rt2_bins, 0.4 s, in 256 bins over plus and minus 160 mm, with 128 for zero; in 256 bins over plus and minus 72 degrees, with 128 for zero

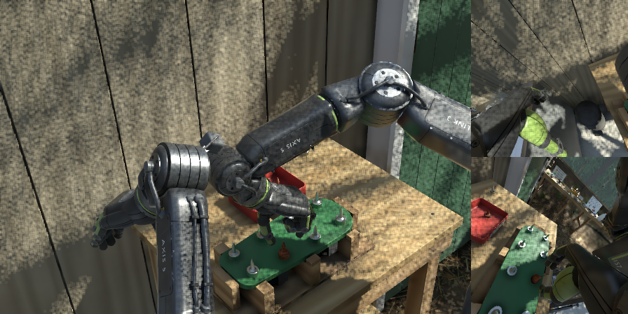R 439 -40 133, -2 0 -100, -54 -84 1, 38, tips 15 21 124, 24 73 126, 6 74 126, -10 40 66, -22 39 59. L 550 203 257, 0 0 -100, -100 0 0, 96, tips 15 12 123, 21 -106 124, 4 -106 125, -13 -107 122, -28 -104 102. Base. Camera 32 691 918, 46 -67 -59, -85 -53 -6

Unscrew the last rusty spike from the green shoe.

0 130 129 128 127 127 54 167 128 128 128 128 128 128 128 128 128 128 128 129 128 128 128 128 128 128 128 128 128 0 128 128 128 128 128 128 128 128 128 128 128 128 128 128 128 128 128 128
